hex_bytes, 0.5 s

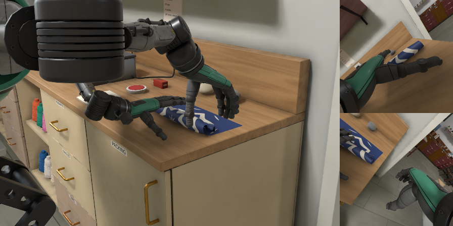R 75 309 809, 0 100 -1, 82 0 57, 83, tips 15 -2 124, 21 96 125, 4 95 125, -12 96 122, -28 95 107. L -31 433 1041, 44 85 30, -70 53 -47, 96, tips 116 -7 64, 27 -143 97, 4 -153 102, -17 -145 98, -39 -125 83. Base. Camera 1232, -1 35 94, 100 3 0

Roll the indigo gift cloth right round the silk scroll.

80080080080080080023B8008008008008008008008008008008008008008008007FF7E19B280080080000084479271880080080080080080080080080080180D80E800800800
